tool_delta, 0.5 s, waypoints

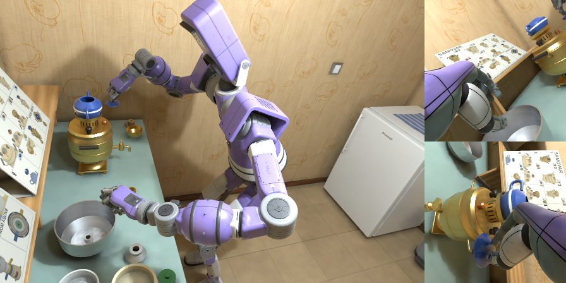R -334 620 1144, -51 84 19, -34 0 -94, 3, tips 15 33 124, 16 59 125, 7 44 63, -10 42 56. L -197 708 630, -58 77 28, 69 64 -34, 34, tips 15 -23 124, 24 -71 125, 6 -71 125, -10 -40 66. Base. Camera 909, 9 56 83, 99 -16 0

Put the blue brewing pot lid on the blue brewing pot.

R438596411495500493497t502510497i501490497m500500500r500500500 L500500500500500500499t500500500i500500500m500499500r500500500 B500500500
